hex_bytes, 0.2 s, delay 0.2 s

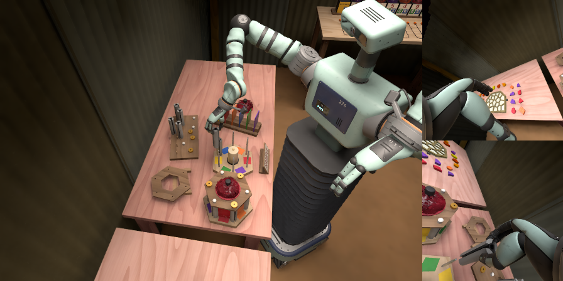R -9 840 788, 0 100 0, -90 0 -44, 23, tips 13 21 104, 20 56 105, 6 57 105. L 271 458 287, 0 100 0, 90 0 44, 81, tips 13 10 103, 18 -89 104, 3 -90 105. Base. Camera 1987, -3 76 66, 100 3 0

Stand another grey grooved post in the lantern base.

80B7FD82F800800800E528008008008008008008008008008047FB800800800800000800800800800800800800800800800800800
